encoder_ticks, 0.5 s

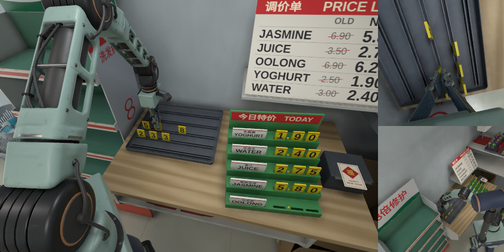R joints -54 49 -2 90 2 40 -83, 365 437 55, 0 1 -100, -72 -69 -1, 5. Torso joints 436. Base. Camera 155 -230 658, 36 64 -68, 85 -53 -5
1439,2610,2030,3074,2070,2504,1105,5,436,0,0,2048

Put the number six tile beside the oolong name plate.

1452,2537,2034,3098,2063,2553,1099,0,436,0,0,2048
